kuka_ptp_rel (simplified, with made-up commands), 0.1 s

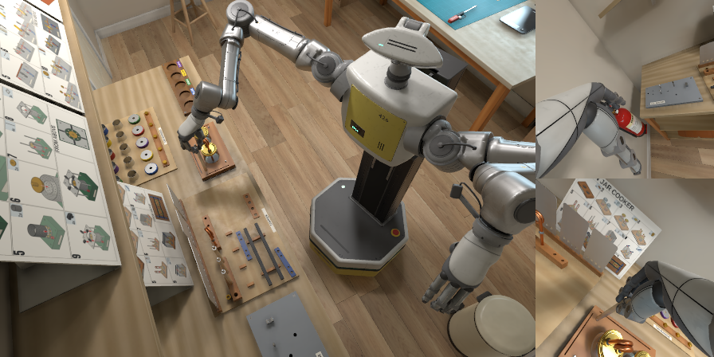R joints 57 96 -66 128 56 -57 71, 579 -427 1033, -1 0 -100, 99 -16 -1, 2, tips 17 42 134, 26 59 135, 6 61 135, -11 46 60. L joints 55 128 -26 135 105 -70 56, 424 440 1286, 0 0 -100, -97 -26 0, 104, tips 9 10 133, 25 -112 135, 6 -113 136, -11 -113 131. Torso joints 727. Base. Camera 795 395 2061, -27 -44 -85, -77 63 -8

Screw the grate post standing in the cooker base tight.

R: PTP_REL {A1 1.29, A2 -3.30, A3 0.25, A4 -0.12, A5 0.23, A6 -10.10, A7 10.24}
R: GRIP(0.0)
L: GRIP(103.5)
